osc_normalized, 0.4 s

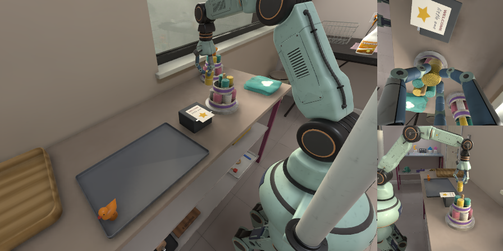R 554 -138 249, -1 1 -100, 96 -28 -1, 26, tips 0 -29 146, 6 3 143, -24 13 146. Base. Camera 9 504 595, 56 -52 -64, -71 -71 -5

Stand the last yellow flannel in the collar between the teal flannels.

[0.033, -0.420, 0.097, -0.009, -0.006, 0.015, 0.84, 0.000, 0.000, 0.000, 0.000, 0.000, 0.000, 0.000, 0.000, 0.000, 0.000, 0.000, 0.000]
